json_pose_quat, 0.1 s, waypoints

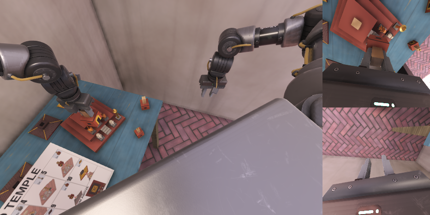R 401 -448 124, 0 0 -100, 45 89 0, 31. L 527 114 180, 0 0 -100, -59 -81 0, 26. Base. Camera 111 -32 715, 47 -24 -85, -46 -89 0
{"right": {"position": [0.401, -0.448, 0.124], "rotation": [0.001, -0.232, -0.973, -0.001], "gripper": 0.031}, "left": {"position": [0.527, 0.114, 0.180], "rotation": [0.000, 0.951, -0.308, -0.002], "gripper": 0.026}, "base": [0.000, 0.000, 0.000]}

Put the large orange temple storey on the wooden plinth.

{"right": {"position": [0.400, -0.447, 0.124], "rotation": [0.000, -0.224, -0.975, -0.002]}, "left": {"position": [0.565, 0.129, 0.166], "rotation": [0.001, 0.872, -0.490, 0.003], "gripper": 0.016}}
